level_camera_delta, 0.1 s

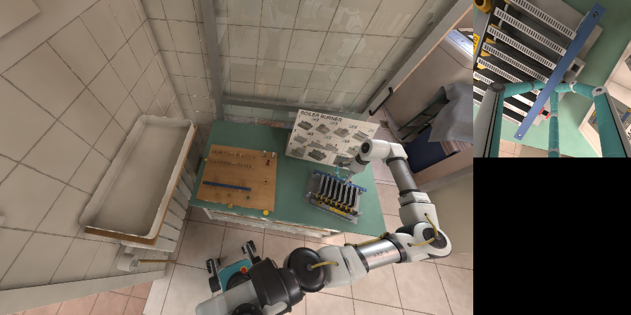R 570 926 395, -2 100 -5, 42 6 91, 11, tips 0 -18 199, 5 8 196, -5 8 196. Base. Camera 995, -1 86 50, 100 1 0

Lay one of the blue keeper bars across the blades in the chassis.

R500502500500500500489t500517494i490489495m510489495 B500500500
